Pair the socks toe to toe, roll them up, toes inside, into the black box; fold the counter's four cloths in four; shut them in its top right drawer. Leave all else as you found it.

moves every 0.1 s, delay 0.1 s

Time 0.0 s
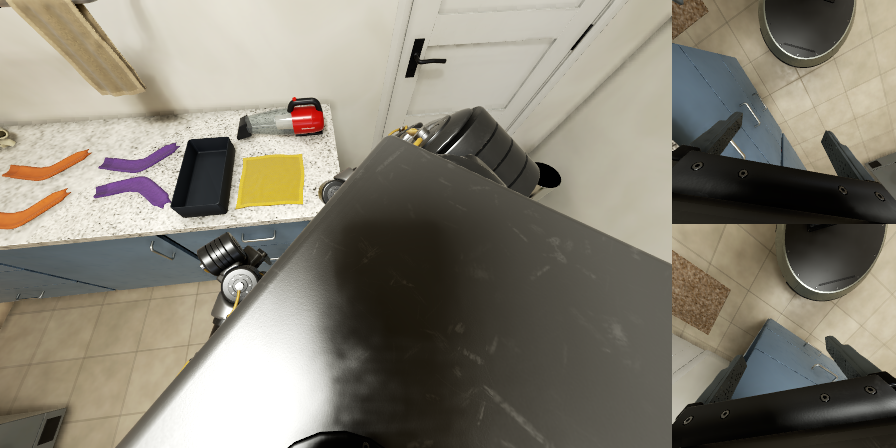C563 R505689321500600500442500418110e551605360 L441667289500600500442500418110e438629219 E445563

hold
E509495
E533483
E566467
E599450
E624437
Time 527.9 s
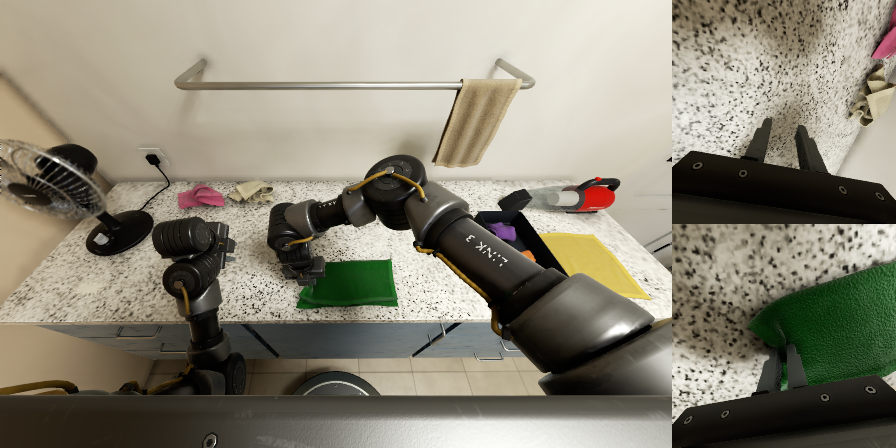C550 R483662325508599507600492501009e529562319 L427635336499590543498457590034e440640259 E500550

R512487501499500506497
R512485501499500507497
R512483500499500508500
R513482500499500508497
R516482501498499508500
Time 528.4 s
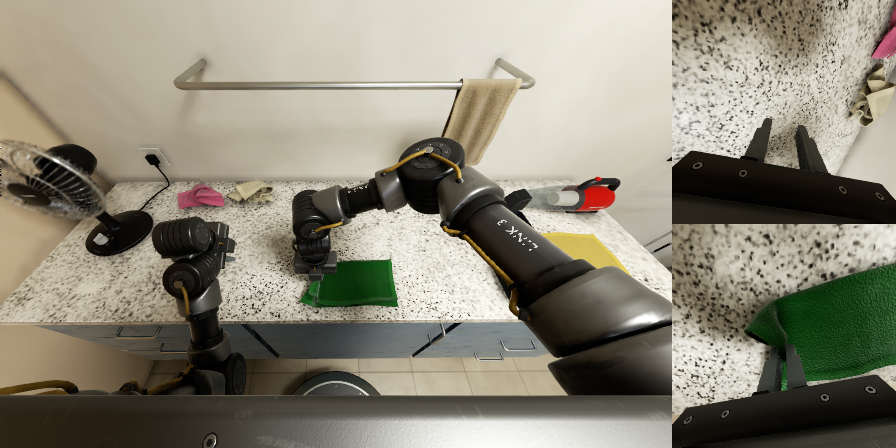C550 R489655325496600506600504502008e543558324 L427635336499590543498457590034e440640258 E500550

R518482501497499510500
R519482501497500510500
R519482501497500511500
R519482501497500510500
R519483501498500511497
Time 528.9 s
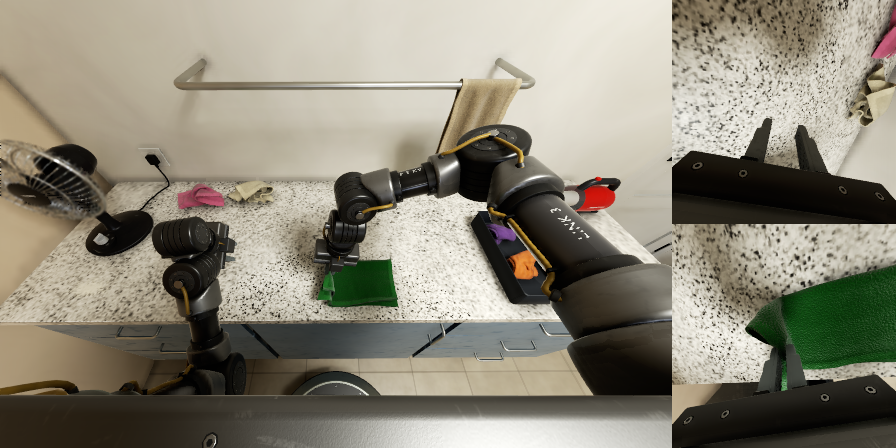C550 R498645326479598501598521502008e566554328 L427635336499590543498457590034e440640258 E500550

R518487501498500511500e547497495
R519490501499500512500e549502491 Le500499499
R519491501500500512500
R518492501500500511500
R516494501499500510500
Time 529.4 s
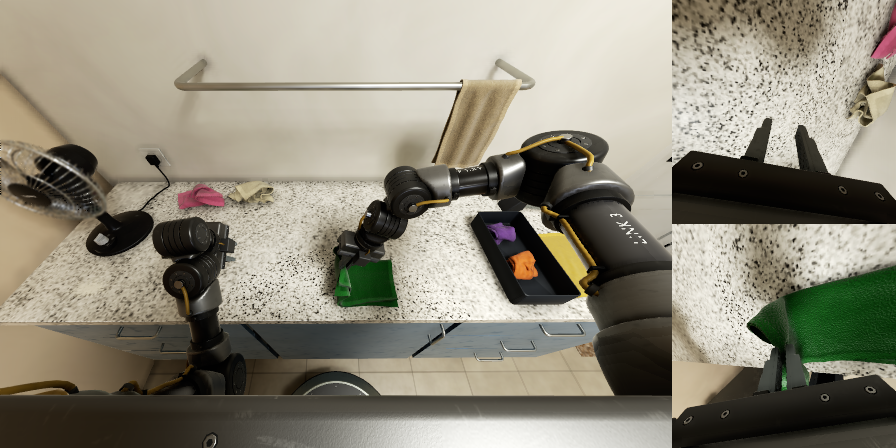C550 R508639327460591500591540501008e592554325 L427636336499590543498457590034e440640258 E500550

R514494501499500509500
R508496500500500506500
R503498500500500503497
R500500500
hold
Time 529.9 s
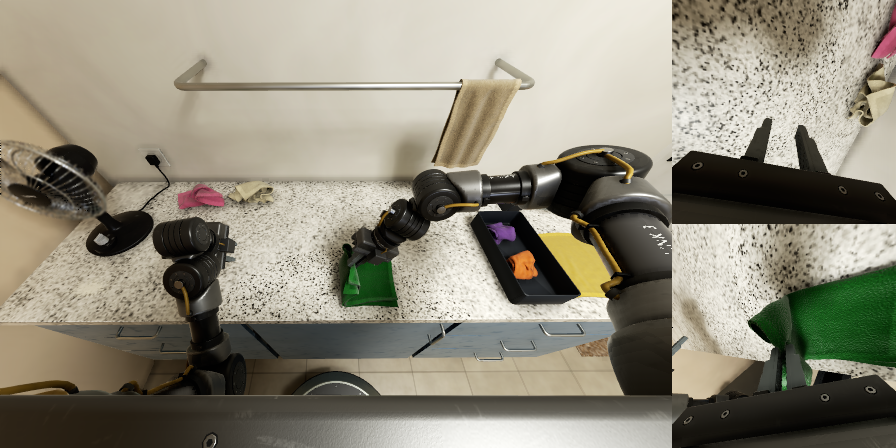C550 R513637327450587499587550501007e606557320 L427636336499590543498457590034e440640258 E500550

hold
hold
hold
hold
hold
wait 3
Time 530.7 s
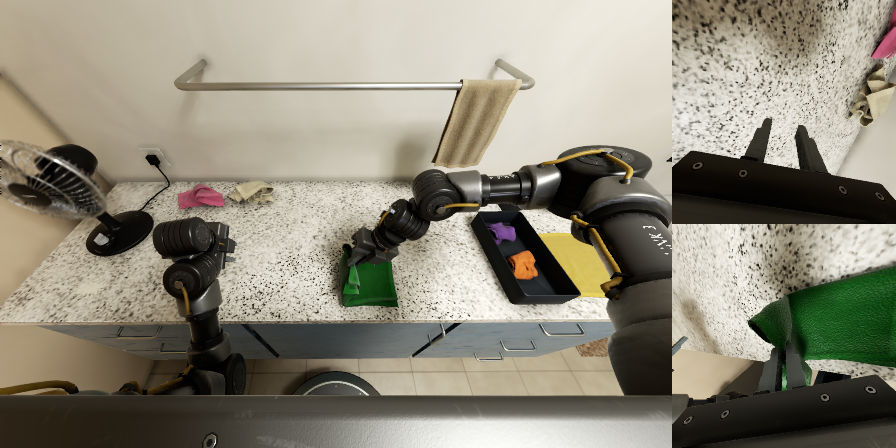C550 R513637327450587499587550501007e606557320 L427636336499590543498457590034e440640258 E500550

R506502500500500503500
R513505501500500505500
R517507501500500507500
R518507501500500508500
R520507501500500508500
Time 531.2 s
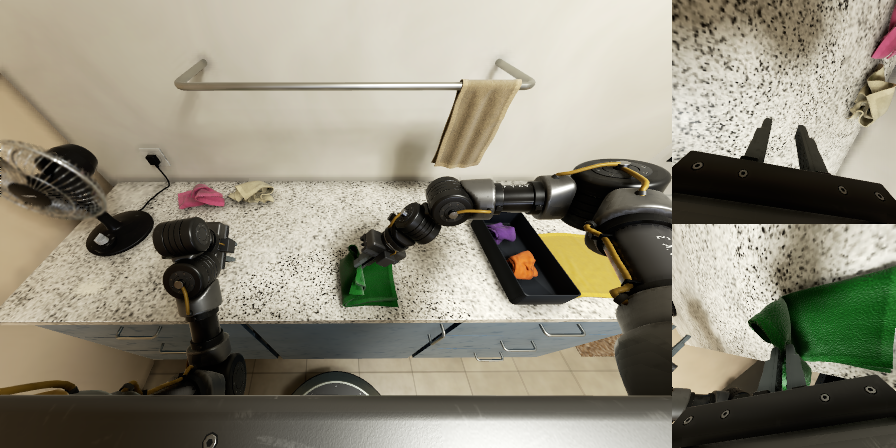C550 R518639327444583499583556501007e613560316 L427636336499590543498457590034e440640258 E500550

R521509501500500508500
R522512501500500508500
R521514501500500508500
R521517501500500508500
R520517501500500507500e515509484
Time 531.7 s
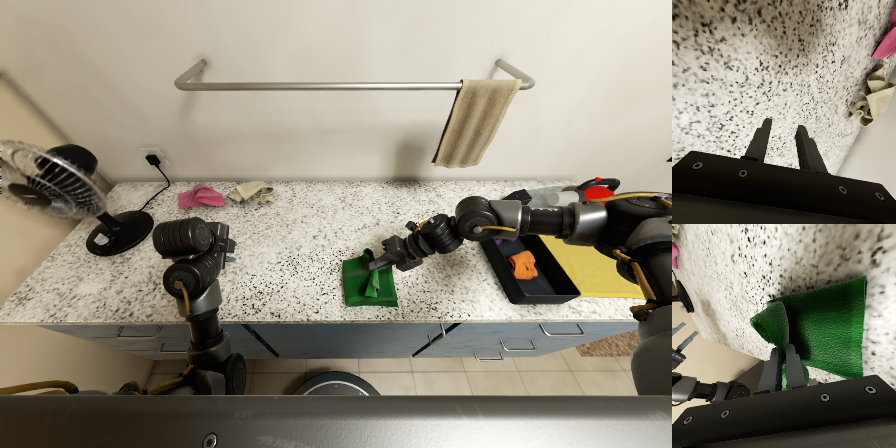C550 R530646328432573499573569501007e629569303 L427636336499590543498457590034e440640258 E500550

R520517501500500506500e512508486
R518516502500500505500
R515516501500500505500
R513516501500500504500
R511515501500500503500
